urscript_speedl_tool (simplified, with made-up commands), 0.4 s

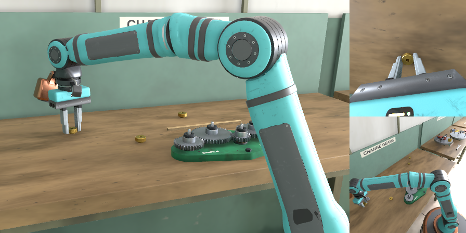R -299 391 1097, 0 100 0, -74 0 -67, 29. Base. Camera 408, 1 30 95, 100 -2 0

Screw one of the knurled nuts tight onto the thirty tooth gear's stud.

speedl(in_tool([0.014, -0.007, -0.057, 0.01, -0.01, -0.11]), a=5)
rq_move(255)
set_base([0.000, 0.000, 0.000])
